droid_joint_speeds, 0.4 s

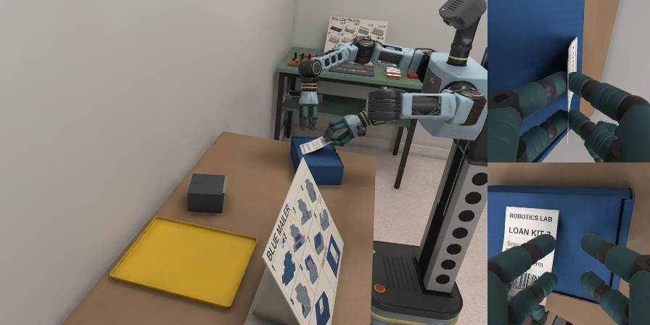R joints 99 11 -104 65 119 -71 127, 537 30 146, -7 33 -94, 18 -92 -34, 19, tips 19 -18 131, 19 17 131, -19 18 131, -19 -18 131. L joints 96 25 -116 131 -150 100 123, 457 89 130, 82 16 -55, 54 10 84, 0, tips 19 5 130, 19 -6 131, -19 -5 130, -19 5 130. Torso joints 664. Base. Camera 577 1514 795, 12 -86 -49, -99 -16 4

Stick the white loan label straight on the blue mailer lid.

[-0.14, -0.45, 0.01, -0.34, -0.07, 0.08, 0.12, 0.82, 0.000, 0.000, 0.000, 0.000, 0.000, 0.000, 0.000, 0.000, 0.000, 0.000, 0.000, 0.000, 0.00, 0.03, 0.00, -0.02, 0.13, -0.14, 0.00, 0.99, 0.000, 0.001, 0.003, 0.000, 0.000, 0.000, 0.000, 0.000, 0.000, 0.000, 0.000, 0.000, -0.003, 0.000, 0.000, 0.000]
